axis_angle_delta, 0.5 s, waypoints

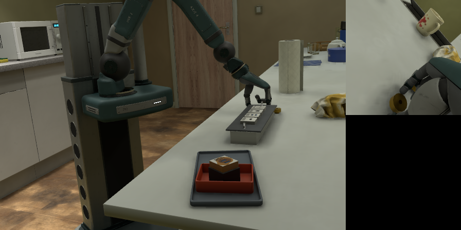R 396 377 16, -1 0 -100, 69 72 -1, 23, tips 15 21 125, 15 75 126, 6 43 75. Base. Camera 1216 -565 318, -80 55 -24, 58 81 -8

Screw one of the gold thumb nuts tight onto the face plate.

position: 0.0 0.0 0.0; rotation: -0.55 -0.61 -0.57 0.2; gripper: 1.0; thumb: 0.0 0.9 0.0; index: 0.0 -1.1 0.0; middle: 0.0 0.0 0.0
base: 0.0 0.0 0.0
